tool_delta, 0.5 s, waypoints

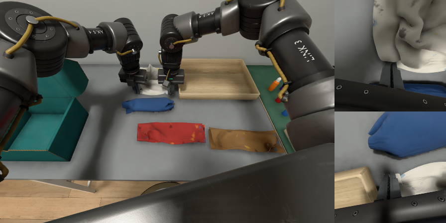R 16 501 467, 0 100 1, -100 0 1, 2. L -146 501 471, 0 100 1, 99 0 -15, 2. Base. Head -14 55. Camera 514, 0 82 57, 100 0 0

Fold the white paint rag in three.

R500499497500500500501 L500501497500499500502 B500500500
